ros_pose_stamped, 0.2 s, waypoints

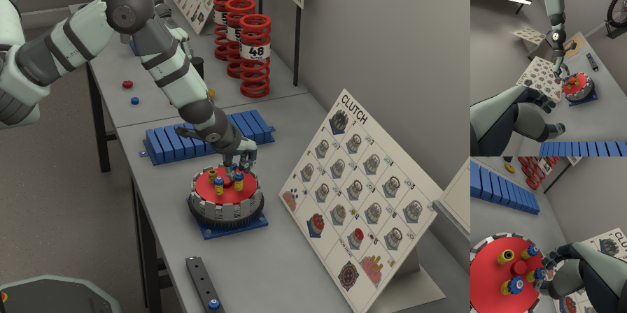R 515 -262 128, 0 -1 -100, 86 52 0, 27, tips 12 20 104, 20 59 105, 6 60 106, -8 34 55. L 458 30 253, -5 -26 -97, -51 84 -20, 29, tips 13 -18 105, 20 -60 105, 5 -60 106, -8 -34 55. Base. Camera 95 -1469 1054, 27 78 -57, 94 -33 -1
right_pose: {position: {x: 0.5153, y: -0.2619, z: 0.1279}, orientation: {x: 0.492, y: 0.871, z: -0.004, w: 0.002}}
right_gripper: {position: 0.0272}
right_thumb: {thumb_x: 0.0120, thumb_y: 0.0199, thumb_z: 0.1039}
right_index: {index_x: 0.0203, index_y: 0.0594, index_z: 0.1051}
right_middle: {middle_x: 0.0055, middle_y: 0.0600, middle_z: 0.1055}
right_ring: {ring_x: -0.0082, ring_y: 0.0337, ring_z: 0.0551}
left_pose: {position: {x: 0.4575, y: 0.0297, z: 0.2529}, orientation: {x: 0.259, y: -0.957, z: 0.119, w: 0.057}}
left_gripper: {position: 0.0292}
left_thumb: {thumb_x: 0.0126, thumb_y: -0.0184, thumb_z: 0.1047}
left_index: {index_x: 0.0203, index_y: -0.0601, index_z: 0.1052}
left_middle: {middle_x: 0.0055, middle_y: -0.0602, middle_z: 0.1057}
left_ring: {ring_x: -0.0081, ring_y: -0.0336, ring_z: 0.0553}
base: {forward: 0.0000, left: 0.0000, turn_left: 0.000}

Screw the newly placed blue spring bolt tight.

right_pose: {position: {x: 0.5165, y: -0.2644, z: 0.1279}, orientation: {x: 0.051, y: 0.999, z: 0.002, w: 0.000}}
right_gripper: {position: 0.0270}
right_thumb: {thumb_x: 0.0112, thumb_y: 0.0204, thumb_z: 0.1042}
right_index: {index_x: 0.0196, index_y: 0.0594, index_z: 0.1057}
right_middle: {middle_x: 0.0055, middle_y: 0.0599, middle_z: 0.1055}
right_ring: {ring_x: -0.0082, ring_y: 0.0338, ring_z: 0.0546}
left_pose: {position: {x: 0.4576, y: 0.0303, z: 0.2529}, orientation: {x: 0.259, y: -0.957, z: 0.118, w: 0.057}}
left_gripper: {position: 0.0290}
left_thumb: {thumb_x: 0.0127, thumb_y: -0.0182, thumb_z: 0.1047}
left_middle: {middle_x: 0.0055, middle_y: -0.0603, middle_z: 0.1057}
left_ring: {ring_x: -0.0081, ring_y: -0.0338, ring_z: 0.0546}
base: {forward: 0.0000, left: -0.0001, turn_left: -0.001}
